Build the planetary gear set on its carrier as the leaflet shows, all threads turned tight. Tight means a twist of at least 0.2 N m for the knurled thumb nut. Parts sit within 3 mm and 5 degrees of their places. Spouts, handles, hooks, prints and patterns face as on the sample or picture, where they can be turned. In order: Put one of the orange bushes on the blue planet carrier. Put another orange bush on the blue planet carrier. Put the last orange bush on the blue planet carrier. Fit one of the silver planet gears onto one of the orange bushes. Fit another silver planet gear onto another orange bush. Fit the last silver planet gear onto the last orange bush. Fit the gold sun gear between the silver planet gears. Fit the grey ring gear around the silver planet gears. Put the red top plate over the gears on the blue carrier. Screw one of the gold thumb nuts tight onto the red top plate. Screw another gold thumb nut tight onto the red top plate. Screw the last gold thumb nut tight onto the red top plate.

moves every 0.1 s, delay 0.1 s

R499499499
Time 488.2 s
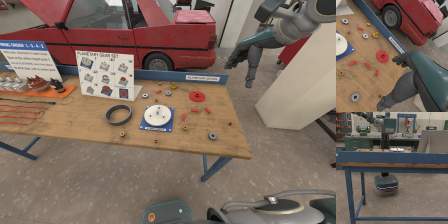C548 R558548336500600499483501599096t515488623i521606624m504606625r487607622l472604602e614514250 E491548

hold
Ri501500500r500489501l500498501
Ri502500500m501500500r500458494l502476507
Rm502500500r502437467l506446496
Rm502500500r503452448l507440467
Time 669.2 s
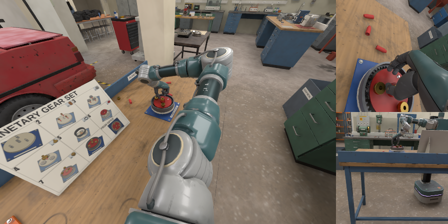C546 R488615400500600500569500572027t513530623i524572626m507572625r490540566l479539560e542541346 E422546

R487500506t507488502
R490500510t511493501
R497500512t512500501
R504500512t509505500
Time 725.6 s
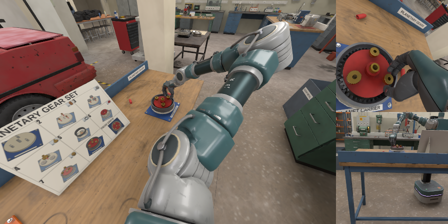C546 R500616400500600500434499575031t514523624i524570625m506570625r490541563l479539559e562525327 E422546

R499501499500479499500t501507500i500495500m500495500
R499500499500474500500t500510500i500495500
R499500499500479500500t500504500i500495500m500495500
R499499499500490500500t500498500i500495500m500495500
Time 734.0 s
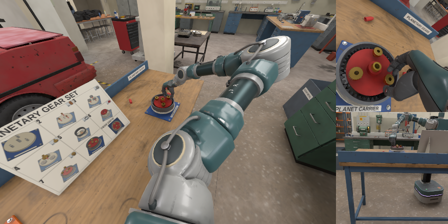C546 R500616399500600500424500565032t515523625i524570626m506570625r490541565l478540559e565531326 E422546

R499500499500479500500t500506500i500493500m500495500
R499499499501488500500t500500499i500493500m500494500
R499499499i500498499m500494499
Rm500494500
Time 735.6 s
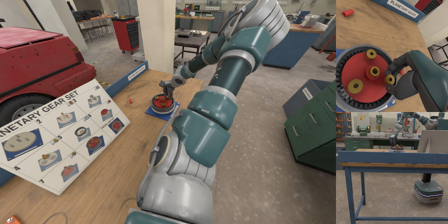C546 R501617399500600500452501588015t509529624i526557625m507562625r490541558l478541553e550512329 E422546

R500499499500515500500
R500499499500514499500t515534485i494482492r499501499
R500499499500514500500
R500499499500515500500
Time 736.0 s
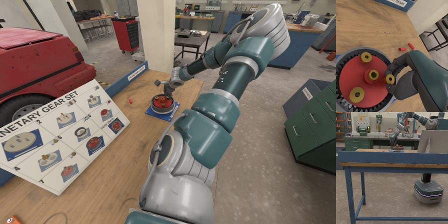C546 R500617399500600500470500595015t510530623i527558626m507562625r490542556l478542551e555517329 E422546

R500499499500520500500t516534485r500501500
R501500499500526499500m499482491
R501500499500520500500
R503500498500509499500t494525488i495485493m499480491
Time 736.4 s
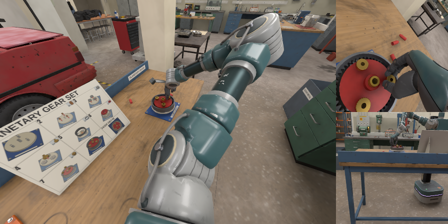C546 R500617399499600500498500600004t526539621i525554624m507563625r490543556l478542551e556521331 E422546

Rt492517492
R503499494i497485494
Rt495514493
R503497493499500500500t495507497i498491496m496488494r500500501l500500501
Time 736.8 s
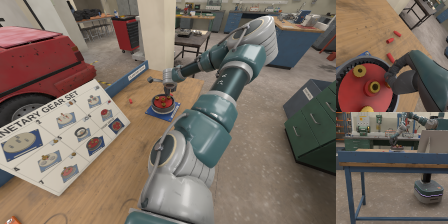C546 R500617400500600501506499600000t527549618i523553624m510558624r490543556l478542551e555521331 E422546

R502494493t492491503i497504499m497499498r500499502l501499504
R502491493t490476506i500514500m499510500r500498505l501498507
R503490494t489472506i501514500m500512500r500498508l500499504
R502494497t488474505i500514501m499512501
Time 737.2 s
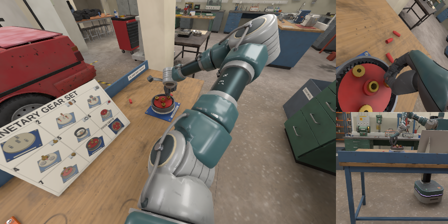C546 R500614399500600501507499600002t525543620i523558624m507562624r490542559l479540555e556520330 E422546

Rt494491501i499507501m499505501r500499504l500500502
Rt498499500r500500502
hold
hold
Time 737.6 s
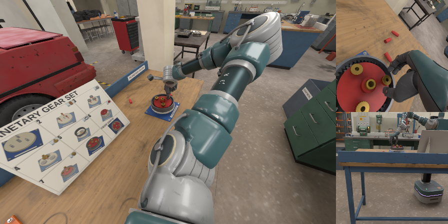C546 R500613399500600500506500600036t514521624i524572625m507572625r490540566l478540558e555520330 E422546

Rl501499501
hold
R500502499
R500506499
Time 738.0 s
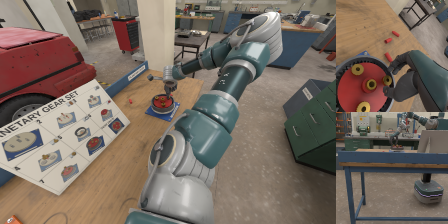C546 R500613399500600500506500600035t515522624i523572626m507572625r490540566l479539559e555520330 E422546

R499508499
R499508499
hold
R500501498
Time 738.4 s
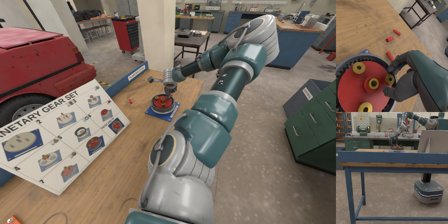C546 R500617399500600500506500600035t515522624i523572626m507572625r490540566l479539559e555521331 E422546

hold
hold
R500500500500490500500t500502500i500499500m500499500
R500500500500479500500t501504499i500498499m500498499r500500499
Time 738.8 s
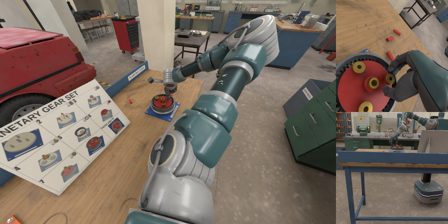C546 R500617399500600500505500600035t515522624i523572626m507572625r490540566l479539559e555521331 E422546

R500499499500470499500t500501500i500499500m500499500r500500499
R499498499500465499500r500499500
R499498499500470500500r500500501
R499498500501479501500e482485503
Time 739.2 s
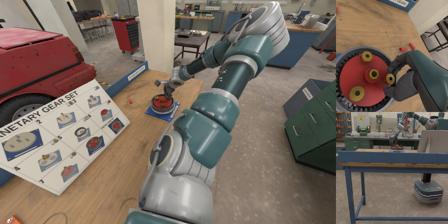C546 R500617399501600499461501592032t515523624i523570625m507571625r490540566l479539559e553516329 E422546

R499499500501485500500
R500500500501486500500e527527497
R500501498500485500500
R499501497500483500500t500505500i500495500m500495500r500500499e534545495
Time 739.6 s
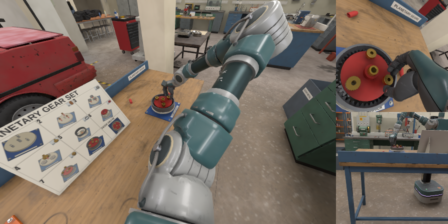C546 R501616400500600500441500581032t515523624i523570625m507571625r490540567l479539559e554516329 E422546

R499500497500479500500
R499500498500481500500t500505500i500494500m500494500
R499500498500488500500t500504500i500494500m500494500
R498500499500494500500t500499500i500494500m500494500
